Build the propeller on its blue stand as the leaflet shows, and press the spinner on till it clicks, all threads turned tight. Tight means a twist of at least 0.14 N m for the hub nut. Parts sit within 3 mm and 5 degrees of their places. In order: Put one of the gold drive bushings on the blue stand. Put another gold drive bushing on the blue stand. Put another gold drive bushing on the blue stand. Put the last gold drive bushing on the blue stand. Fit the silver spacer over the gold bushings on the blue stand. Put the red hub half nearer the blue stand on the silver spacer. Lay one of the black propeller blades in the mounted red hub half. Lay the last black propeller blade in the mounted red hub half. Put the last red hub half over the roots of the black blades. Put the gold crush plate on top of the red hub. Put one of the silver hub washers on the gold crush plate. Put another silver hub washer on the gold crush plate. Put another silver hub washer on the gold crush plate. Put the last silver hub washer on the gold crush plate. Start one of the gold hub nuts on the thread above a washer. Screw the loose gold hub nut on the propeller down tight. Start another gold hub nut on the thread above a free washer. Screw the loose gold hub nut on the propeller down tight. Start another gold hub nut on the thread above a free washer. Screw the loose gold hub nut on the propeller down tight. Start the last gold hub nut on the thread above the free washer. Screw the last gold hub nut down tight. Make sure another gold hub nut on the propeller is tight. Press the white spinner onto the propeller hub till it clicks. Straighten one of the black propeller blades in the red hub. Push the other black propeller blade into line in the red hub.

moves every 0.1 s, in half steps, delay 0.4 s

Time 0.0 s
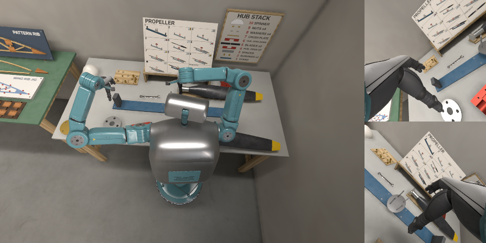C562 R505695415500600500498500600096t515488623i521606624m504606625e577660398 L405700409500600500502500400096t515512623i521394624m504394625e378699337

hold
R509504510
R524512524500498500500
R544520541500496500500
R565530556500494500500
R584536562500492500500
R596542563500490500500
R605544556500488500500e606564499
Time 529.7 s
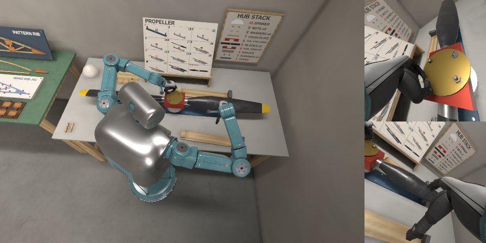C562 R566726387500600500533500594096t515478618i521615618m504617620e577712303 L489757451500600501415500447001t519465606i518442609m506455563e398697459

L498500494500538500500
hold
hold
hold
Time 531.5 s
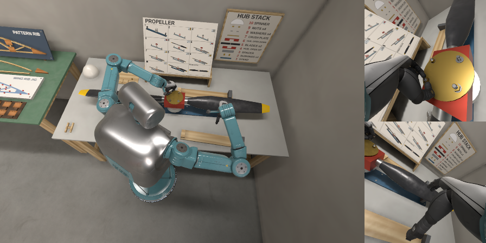C562 R565726387500600500533500594096t515478618i521615618m504617620e577712303 L489757450500600500433500426009t519470606i518437608m506455563e405696459

L499500496501400502500i500500501e585440456
L499500498501404502500e571456458
L499500498501420502500e551486470
L499500498500442500500e535494479
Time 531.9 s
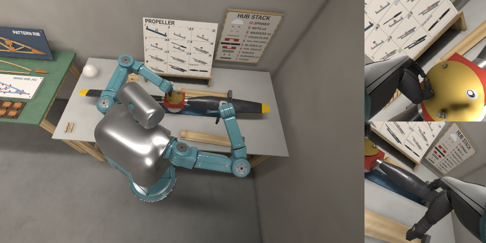C562 R565726387500600500533500594096t515478618i521615618m504617620e577712303 L489757450500600499500499400008t519469606i518436608m506455563e424695456

L500500500500470500500
hold
Li499499501
hold
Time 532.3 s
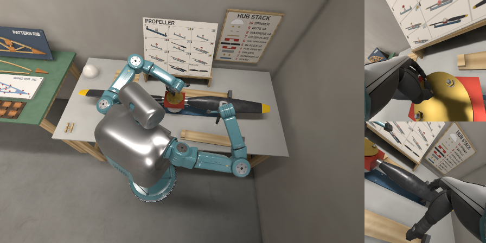C562 R565726387500600500533500594096t515478618i521615618m504617620e577712303 L489757450500600500559500419007t519469606i518437608m506455563e439687448

hold
hold
L502502499t499495501i501506499m500501511
L502502501i501507499
Lt499501500
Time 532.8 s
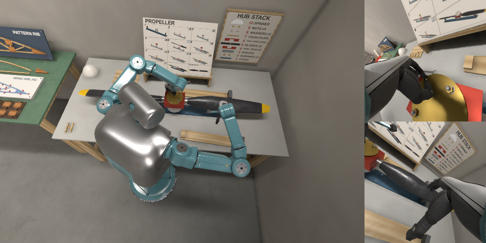C562 R565726387500600500533500594096t515478618i521615618m504617620e577713303 L489757449500600500573500432007t519469606i517437609m506455563e441687447

L500500500500502500500
L500502500500504500500t500495497i501507496m499500500
L500502500500504500500t501486493i502514491m500500497
L502500499500506500500t502480490i504519487
L502500501500512500500t502480489m500500497
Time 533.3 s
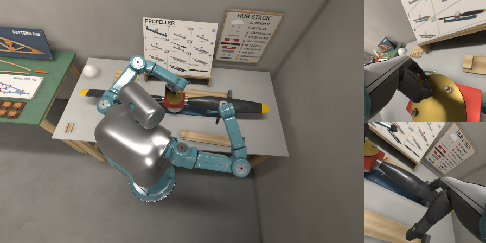C562 R565726387500600500533500594096t515478618i521615618m504617620e577713303 L489757449500600500573500432002t518466607i518442609m507457573e441687447

L501500504499530498500m500500497e488482502
L499500502500544500500m500500497
L498500501501532502500t503481489m500500497
Lm500500497
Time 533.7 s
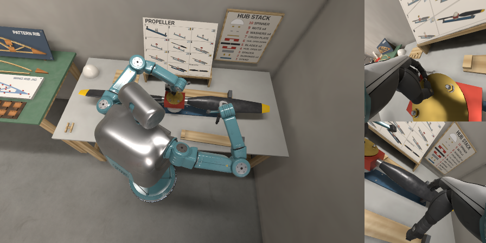C562 R565726387500600500533500594096t515478618i521615618m504617620e577713303 L489757449499600500572500430002t519467606i521442609m507457572e441687447

hold
L500502500499502502500m500500497
hold
L498502501499506504500
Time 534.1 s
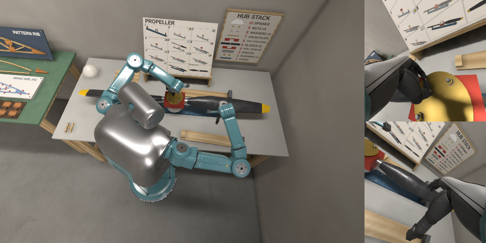C562 R565726387500600500533500594096t515478618i521615618m504617620e577712303 L489757450501600500553500415001t518466606i518443608m507456568e438683448

L498502501499528504500i504519487m500499498
L498502501499548504500
L498500501499538502500
hold
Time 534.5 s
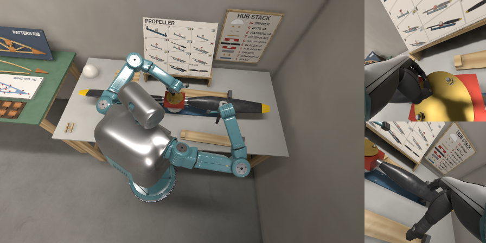C562 R565726387500600500533500594096t515478618i521615618m504617620e577712303 L489757450502600500553499415001t518466606i518443608m507456564e437683448

L498502501499504504500
hold
L498502501499506504500
L499502502499530502500
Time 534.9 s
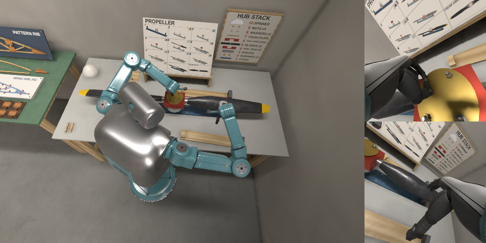C562 R565726387500600500533500594096t515478618i521615618m504617620e577712303 L489757450502600500532500405001t518466606i519443608m507455563e433682450

L499502502501550502500
L499502502501538504500
hold
hold
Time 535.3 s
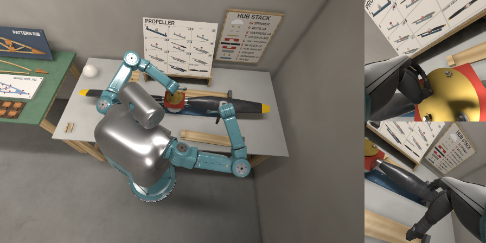C562 R565726387500600500533500594096t515478618i521615618m504617620e577712303 L489757450501600500530500405001t518466606i519443608m507455562e433682450

hold
L501502502t500485491i503515490
L502502501501498502500t500495497i501506497
L502502501501494502500t500501500i500499500
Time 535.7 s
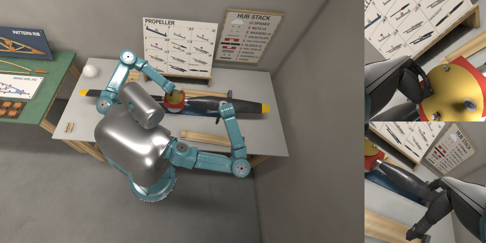C562 R565726387500600500533500594096t515478618i521615618m504617620e577712303 L489757450500600500507500400002t519466606i519443609m507455562e428681451

L502502501500490500500
L502502501500486500500t500503500i499498500
L502500499501476502500t500503501i499497501e520500492
L502500499501456502500t500505500i500496500
